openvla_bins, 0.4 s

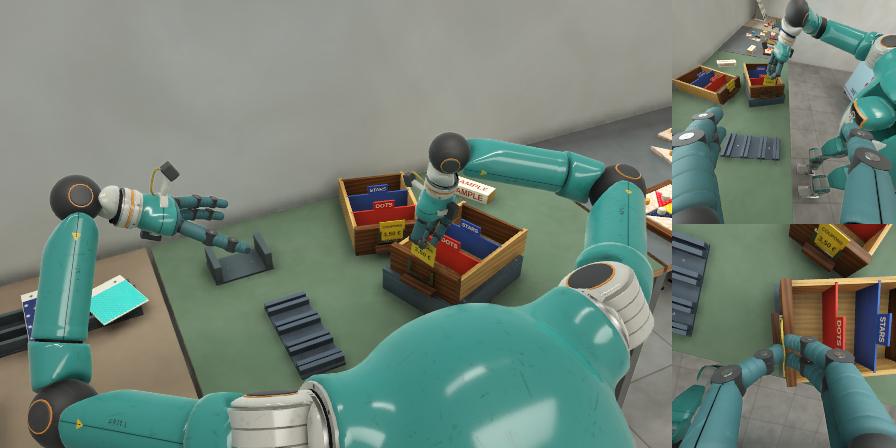R 179 34 1309, -7 67 74, 72 -48 51, 0, tips 0 -8 145, 12 7 146, -12 7 147. L -174 5 1062, 86 17 49, 39 41 -83, 126, tips 0 75 145, 12 -74 147, -12 -74 147. Base. Camera 970, -3 -82 -57

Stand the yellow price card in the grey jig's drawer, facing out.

128 133 133 132 124 131 0 128 128 128 128 128 128 128 128 128 128 128 128 128 128 128 255 128 128 128 128 128 128 128 128 128 128 128 128
